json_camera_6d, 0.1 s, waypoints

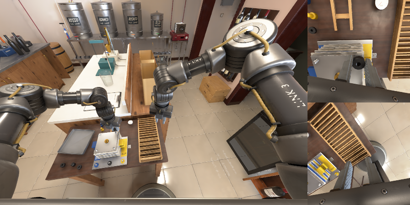R 37 104 586, 0 70 72, 97 19 -18, 30. L -260 180 695, 0 69 72, 99 9 -8, 25. Base. Head 0 46. Camera 1615, 0 -70 -72
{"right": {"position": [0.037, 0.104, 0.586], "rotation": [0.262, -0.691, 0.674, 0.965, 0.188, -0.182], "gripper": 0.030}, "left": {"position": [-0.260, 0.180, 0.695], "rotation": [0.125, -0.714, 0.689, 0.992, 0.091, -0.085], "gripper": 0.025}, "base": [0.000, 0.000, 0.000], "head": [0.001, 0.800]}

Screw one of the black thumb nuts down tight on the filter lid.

{"right": {"position": [0.037, 0.104, 0.587], "rotation": [0.274, -0.687, 0.673, 0.962, 0.198, -0.189], "gripper": 0.030}, "left": {"position": [-0.262, 0.182, 0.695], "rotation": [0.124, -0.714, 0.689, 0.992, 0.091, -0.085], "gripper": 0.000}, "base": [0.000, 0.000, 0.000], "head": [-0.014, 0.800]}
